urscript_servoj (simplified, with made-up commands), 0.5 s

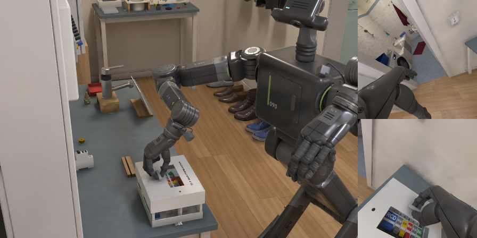R joints 76 37 -84 112 43 -90 90, 476 -120 126, -5 3 -100, 96 -26 -5, 5, tips 15 37 124, 23 57 125, 7 57 125, -10 42 56, -22 42 51. L joints 96 74 -45 97 83 -104 19, 409 445 446, 0 0 -100, -100 0 0, 96, tips 15 12 123, 21 -106 124, 4 -106 125, -13 -107 122, -28 -104 102. Torso joints 315. Base. Camera 1104 1034 991, -47 -76 -45, -86 52 1
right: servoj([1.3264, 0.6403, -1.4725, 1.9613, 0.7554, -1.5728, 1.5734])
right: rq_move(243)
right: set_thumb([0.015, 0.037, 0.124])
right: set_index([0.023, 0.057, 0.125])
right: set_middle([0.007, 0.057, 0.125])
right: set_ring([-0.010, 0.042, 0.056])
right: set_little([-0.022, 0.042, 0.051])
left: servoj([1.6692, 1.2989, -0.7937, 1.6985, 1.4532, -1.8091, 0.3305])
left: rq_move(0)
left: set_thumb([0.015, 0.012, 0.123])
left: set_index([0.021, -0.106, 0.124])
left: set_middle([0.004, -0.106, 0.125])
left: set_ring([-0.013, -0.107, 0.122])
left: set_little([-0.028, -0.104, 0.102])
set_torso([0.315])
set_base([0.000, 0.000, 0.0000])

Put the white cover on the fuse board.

right: servoj([1.2539, 0.6371, -1.5029, 1.9281, 0.6759, -1.5103, 1.5894])
right: rq_move(255)
right: set_thumb([0.017, 0.058, 0.116])
right: set_index([0.021, 0.046, 0.121])
right: set_middle([0.005, 0.048, 0.121])
right: set_ring([-0.010, 0.042, 0.057])
right: set_little([-0.021, 0.042, 0.050])
set_base([0.000, 0.000, 0.0002])
